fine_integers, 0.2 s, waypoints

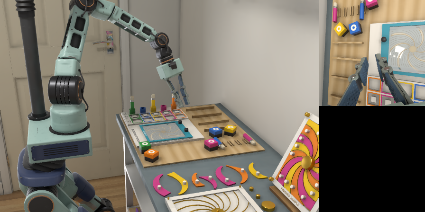R 524 130 137, 30 -30 -90, -93 -29 -21, 22. Base. Camera -2 -1375 747, 25 90 -37, 96 -27 0
52386,12985,13664,23874,-18286,6690,2153,0,0,0

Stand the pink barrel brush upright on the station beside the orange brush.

63472,637,12238,25477,-21817,2258,2077,3,-2,-2
